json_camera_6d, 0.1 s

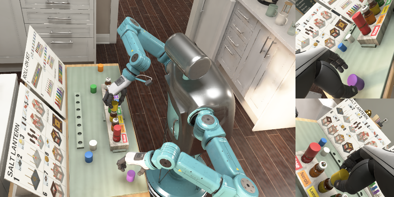R -145 25 1178, -19 74 65, -82 25 -52, 26, tips 16 25 124, 21 66 125, 4 66 125. L -62 280 1047, -20 69 69, 93 35 -8, 49, tips 15 -15 124, 21 -79 126, 4 -79 125. Base. Camera 996, 13 -72 -68
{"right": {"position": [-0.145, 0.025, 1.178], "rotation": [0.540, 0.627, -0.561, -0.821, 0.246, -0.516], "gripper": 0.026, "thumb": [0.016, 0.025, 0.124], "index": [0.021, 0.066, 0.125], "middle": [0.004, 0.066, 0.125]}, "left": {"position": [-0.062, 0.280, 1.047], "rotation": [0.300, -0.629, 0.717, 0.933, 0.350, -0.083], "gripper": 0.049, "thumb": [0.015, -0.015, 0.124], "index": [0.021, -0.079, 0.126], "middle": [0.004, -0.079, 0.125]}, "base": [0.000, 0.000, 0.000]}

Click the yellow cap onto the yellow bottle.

{"right": {"position": [-0.147, 0.026, 1.181], "rotation": [0.541, 0.627, -0.561, -0.821, 0.246, -0.516], "gripper": 0.010, "thumb": [0.017, 0.046, 0.118], "index": [0.020, 0.054, 0.122], "middle": [0.004, 0.058, 0.122]}, "left": {"position": [-0.062, 0.280, 1.047], "rotation": [0.300, -0.629, 0.717, 0.933, 0.350, -0.083], "gripper": 0.049, "thumb": [0.015, -0.015, 0.124], "index": [0.020, -0.079, 0.126], "middle": [0.004, -0.079, 0.125]}, "base": [0.000, 0.000, 0.000]}
